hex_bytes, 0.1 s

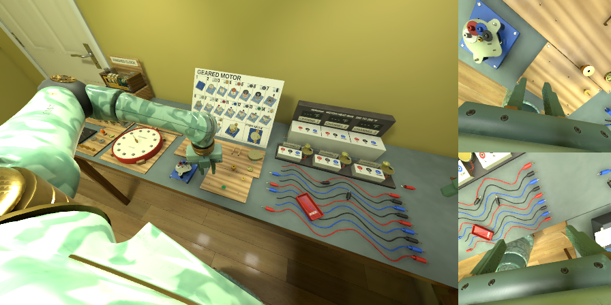R 526 299 128, 0 100 0, 87 0 -49, 110. L -79 468 328, -1 100 0, 100 1 9, 30. Base. Camera 531, 0 74 67, 100 0 0

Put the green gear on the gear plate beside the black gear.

8008008008008008000007738B084A800800800B96800800800
